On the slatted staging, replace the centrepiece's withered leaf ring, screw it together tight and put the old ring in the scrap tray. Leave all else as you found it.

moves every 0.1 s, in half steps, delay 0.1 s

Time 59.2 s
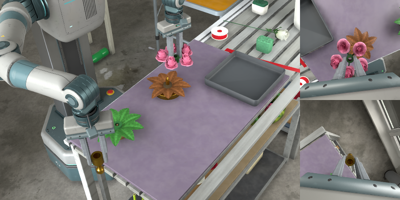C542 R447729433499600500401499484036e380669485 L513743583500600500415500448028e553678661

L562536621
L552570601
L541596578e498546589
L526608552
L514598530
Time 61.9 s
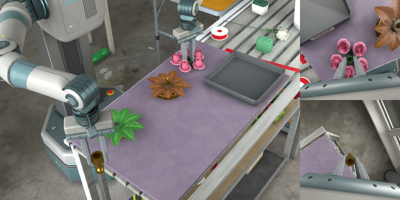C542 R447729433499600500401499484036e380669485 L525769605500600500415500447028e553691685

L500498502500500500510
L500498502500500500505
hold
L498498502500500500497
L498496500
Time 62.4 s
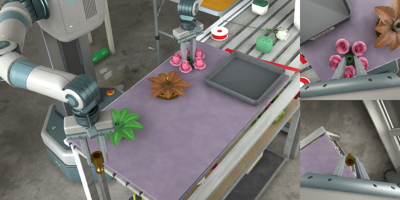C542 R447729433499600500401499484036e380669485 L525769605500600500415500447031e553691685

L498486500
L498472500
L500456502
L500446502
L500438502500500500503
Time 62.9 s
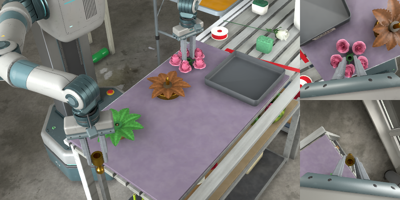C542 R447729433499600500401499484036e380669485 L525764605500600500415500447031e553689685

L495432497500500500509
Re510500502 L480428467e505462456
L461430433500502500500
L445446403500504500500
L434462384500506500500
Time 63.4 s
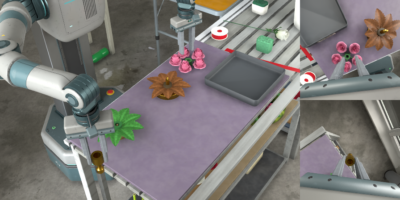C542 R447729433499600500401499484036e380669485 L521751597500600500415500448040e554683675

L428478376500508500500
L427488372500508500500
L425498372500508500500e474492343
L428506375498508500500
L439518393498506500500
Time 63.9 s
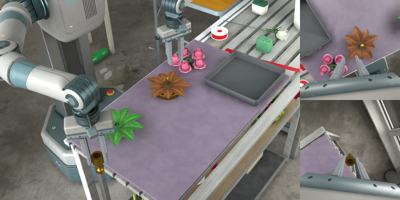C542 R447729433499600500401499484036e380669485 L507749572500600501412500453040e551681645

L452528416
L470526451
L483516476498502500500
hold
hold
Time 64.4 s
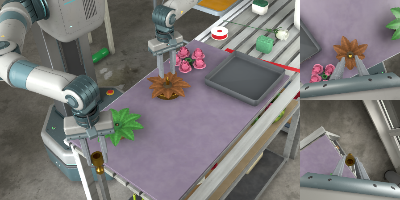C542 R447729433499600500401499484036e380669485 L501753561500600501411500454040e547683632

hold
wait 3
L501498504
hold
hold
L502498502
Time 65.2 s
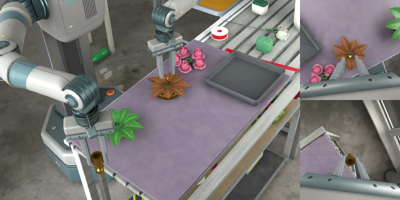C542 R447729433499600500401499484036e380669485 L501753561500600500411500455040e547683632

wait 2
L500524502
L500546502
L500560502
L500556502
L500544502
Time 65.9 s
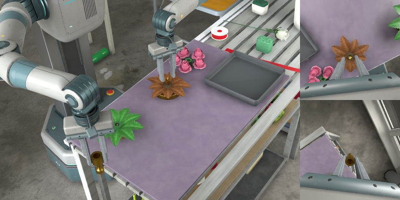C542 R447729433499600500401499484036e380669485 L501760561500600501411500455040e547688632

L500532502
L500520502
hold
hold
L500502502500500500497
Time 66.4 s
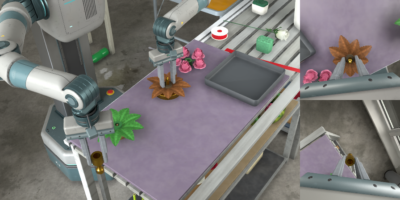C542 R447729433499600500401499484036e380669485 L501765561500600500411500455040e547690632

hold
L502500502500500500497
hold
L502500502500500500497
hold
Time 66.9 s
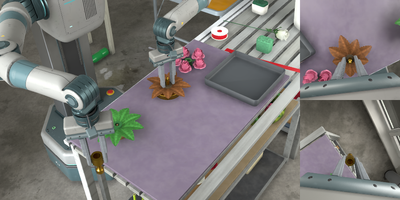C542 R447729433499600500401499484036e380669485 L501765561500600501411500455033e547691632

hold
L500500502500500500496
L501500504500500500509
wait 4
L502486502
L500474502
L500456502
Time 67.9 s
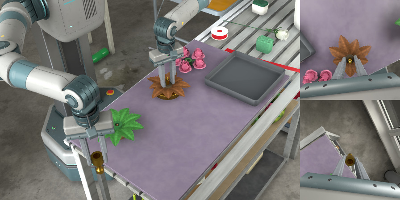C542 R447729433499600500401499484036e380669485 L501764561499600501411500455033e547690633

L500446502
L500440502
L499434504e498460498
L500428502e500452502
Re510500502 L507426504e499456506
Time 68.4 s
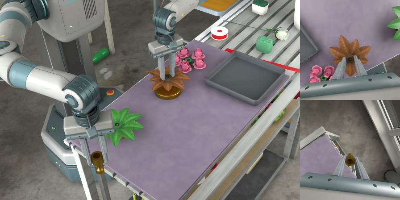C542 R447729433499600500401499484036e380669485 L501753561500600501411500455032e547683633

L543440509e507470524
L587460514e516484548
L621480519
L640492523
L646496525
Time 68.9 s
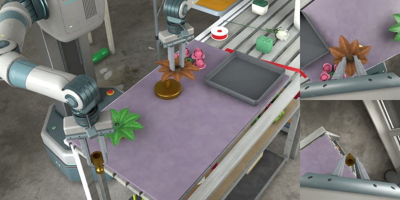C542 R447729433499600500401499484036e380669485 L516745563499600501411499455032e550679642

L648498525
L648498523
L648498523e508502539
L648498523e506502530
L650498523e504500521
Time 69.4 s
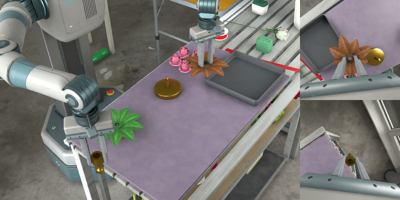C542 R447729433499600500401499484036e380669485 L546745567499600501411499455032e552680652

L648500525e502504511
L648504525e501506504
L640522523
L628544521
L597568516
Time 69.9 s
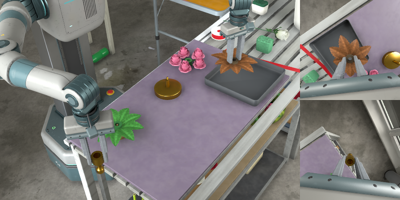C542 R447728433499600500401499484036e380668485 L574748571498600501411499455032e553682653

L561578509
L530558504
L512534502
hold
hold
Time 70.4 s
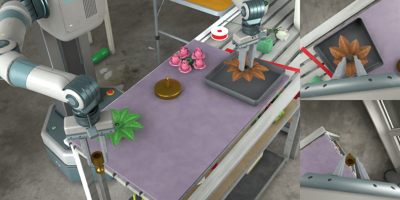C542 R447729433499600500401499484036e380668485 L582758572499600501411500455032e552687652

hold
hold
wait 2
L496498501
hold
L496498501
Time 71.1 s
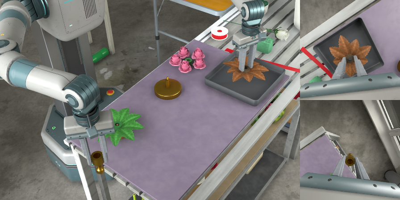C542 R447729433499600500401499484036e380668485 L582758572499600501411500455032e552687652

hold
hold
L498512502
L498528502
L500540502
L500546502
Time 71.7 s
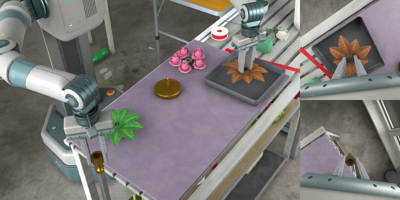C542 R447729433499600500401499484036e380668485 L582762572499600501411500455032e552689652

L498546502
L498544502
L498530500
hold
hold
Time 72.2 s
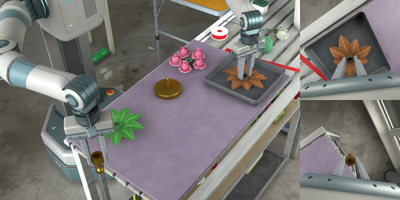C542 R447729433499600500401499484036e380668485 L582770572499600501411500455032e552693651

hold
hold
L500498502498500500510
L500498502500500500507
L499494504
L500454502
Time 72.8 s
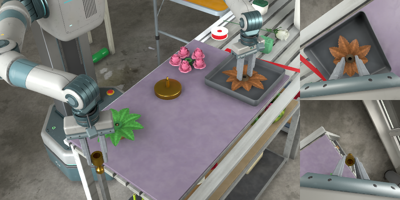C542 R447729433499600500401499484036e380668485 L582770572499600500411500455039e552693652

L494414499
Re512500502 L468386485e502444492
L437386470
L408400454
L389420444500500500500
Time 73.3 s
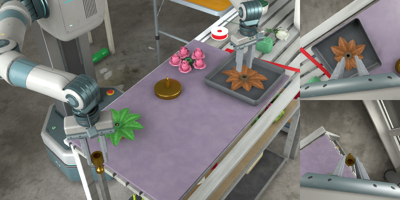C542 R447729433499600500401499484036e380668485 L577754569500600500411500455039e552684651

L376444437
L367466433e485484444
L363482432e481486433
L361490430
L359496430
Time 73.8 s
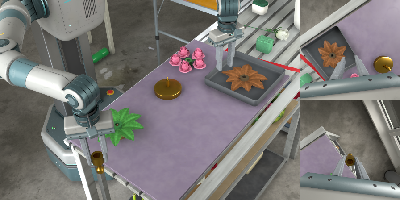C542 R447729433499600500401499484036e380667485 L552745556500600500411500454039e549680640

L359498430
L359498430
L361498430
L361498430e453500402
L361498430e447494401
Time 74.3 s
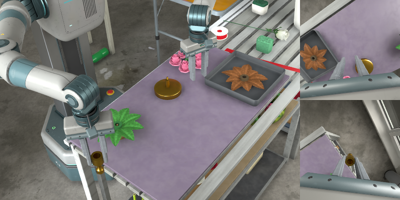C542 R447729433499600500401499484036e380667485 L525745542500600501411500454039e543681623

L359498430
L361498430
L361498430
L361498430
L361498432
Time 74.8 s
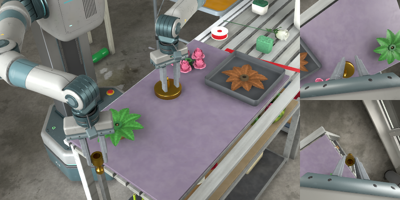C542 R447729433499600500401499484036e380668485 L498745528500600501411500454039e530680604

L361498432e410502403
L361498432e403500406
L359498430e396498411
L361504430e386500411
L365510433
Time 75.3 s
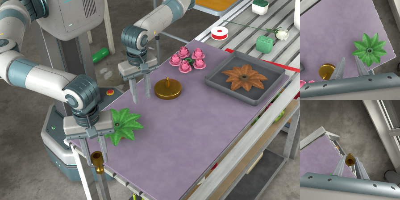C542 R447729433499600500401499484036e380667485 L471745514500600501411500454039e511679586

L387528444
L415540458
L450536477
L475522491
hold
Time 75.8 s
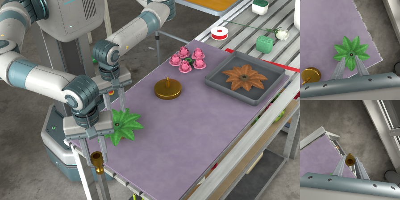C542 R447729433499600500401499484036e380668485 L452751504500600501411500454039e497683577

L498502502
hold
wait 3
L502498502
L504498503
hold
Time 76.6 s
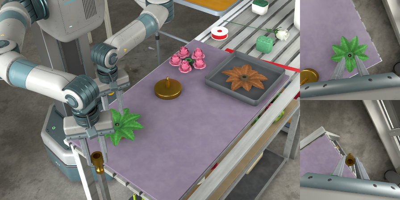C542 R447729433499600500401499484036e380668485 L452752504500600500411500455039e497683577

hold
hold
hold
L499522504
L499546506
L499558506
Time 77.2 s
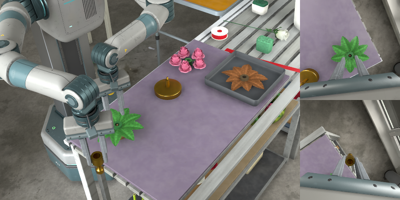C542 R447729433499600500401499484036e380668485 L452753504500600500411500455039e497685577

L499556506
L499544504
L499534504
L500520502
hold
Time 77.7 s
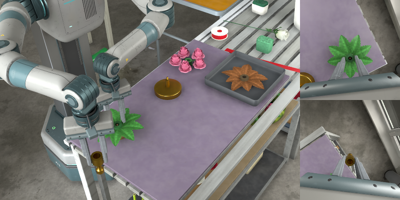C542 R447729433499600500401499484036e380668485 L452763504500600500411500454039e497691577

hold
L500500502500500500497
hold
L501498504500500500497
hold
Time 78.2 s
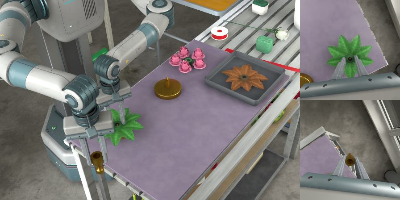C542 R447729433499600500401499484036e380668485 L452764504500600501411500455033e497691577

hold
L500498502500500500497
L500498502
L500498502500500500496
L500498502500500500509
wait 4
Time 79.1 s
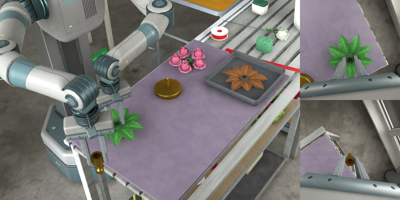C542 R447729433499600500401499484036e380668485 L452764504500600501411500455032e497691577

L499484504
L499470504e496480497
L499452504
L505438507
L524428532
L549424559
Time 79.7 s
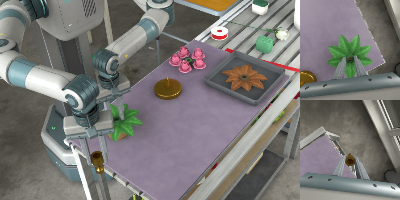C542 R447729433499600500401499484036e380667485 L453755505500600501411500454032e498686577

L573434589500500500497e597462563
L588450606500500500496
L594470616500500500509
L596484618
L597492621
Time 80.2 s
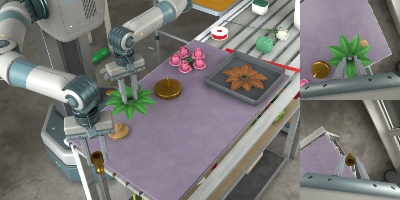C542 R447729433499600500401499484036e380668485 L469746524500600499411500455031e520680593

L599496623
L599498623e596502618
L599500623e587500621
L599504623
L595510620
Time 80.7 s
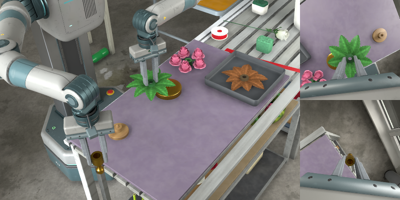C542 R447729433499600500401499484036e380668485 L488746547500600499411500455032e539680616

L583522603
L563532581
L540528551
hold
hold
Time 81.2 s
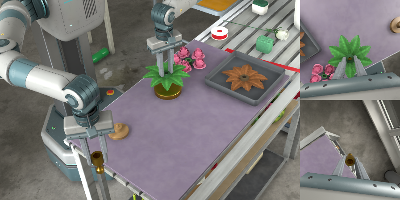C542 R447729433499600500401499484036e380668485 L500751561500600500411500455032e547684632

hold
hold
L500514502
L500526502
L500538502
L500540502
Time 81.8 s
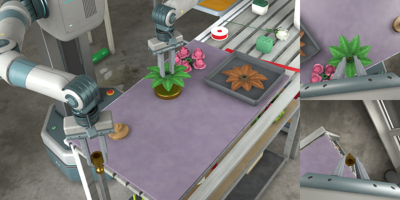C542 R447729433499600500401499484036e380668485 L501754562500600501411500454032e547686633

L500542502
L498542502
L500544502
L500540502
L500528502e497514495
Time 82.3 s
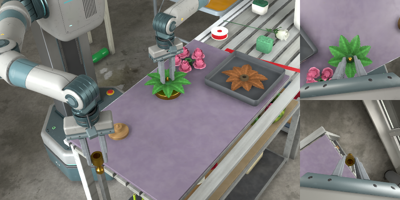C542 R447729433499600500401499484036e380668485 L501762561500600500411500454032e547692633

hold
L500504502
hold
hold
hold
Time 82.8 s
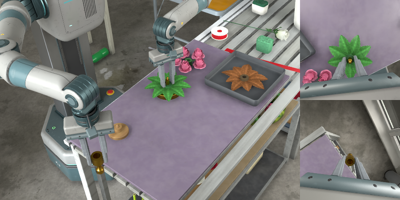C542 R447729433499600500401499484036e380668485 L501765561500600500411500455032e547692633

L500498502500500500510
L500498502500500500508
hold
hold
L500476502
L500434502
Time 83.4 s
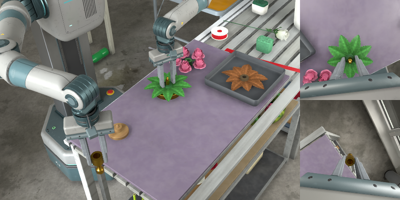C542 R447729433499600500401499484036e380668485 L501765561500600501411500455040e547692633

L512406523500500500494
L529408557
L550430592500496500500
L563456618500494500500e533476625
L569476629500492500500e532486648
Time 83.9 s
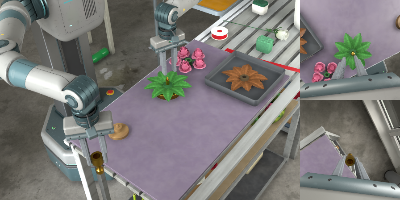C542 R447729433499600500401499484036e380668485 L505751570500600500411500454034e551684645

L572488634500492500500e523494652
L572500634500492500500e516502659
L572508634502492500500
L563526619502492500500
L550544594
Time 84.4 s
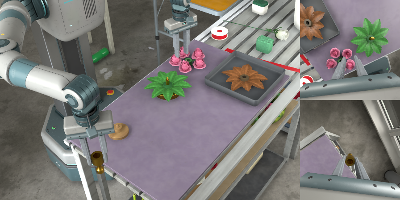C542 R447729433499600500401499484036e380668485 L520750595500600500414500449034e554684676

L532548562
L515536534
hold
hold
hold
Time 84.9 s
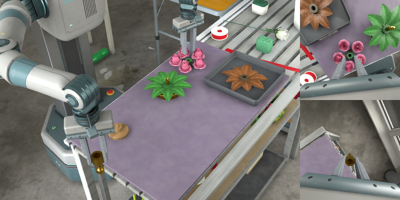C542 R447729433499600500401499484036e380668485 L525757605500600500415500447034e553687685

hold
hold
hold
L498498500
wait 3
L498520502500494500500
L498542502500488500500
L498556502500488500500
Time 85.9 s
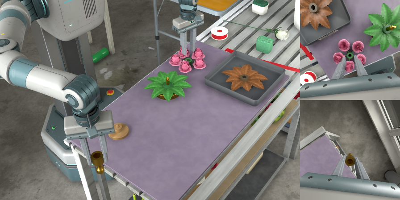C542 R447729433499600500401499484036e380668485 L525758605500600501416500446034e553688685

L498558502
L498548500
L498538502
hold
hold
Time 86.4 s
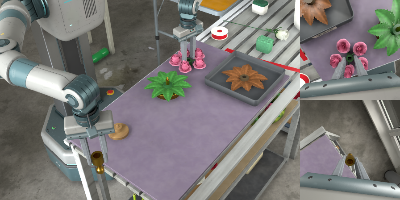C542 R447729433499600500401499484036e380668485 L525768605500600501418500443034e553693685

hold
L500500502500500500497
hold
hold
L498498500500500500497
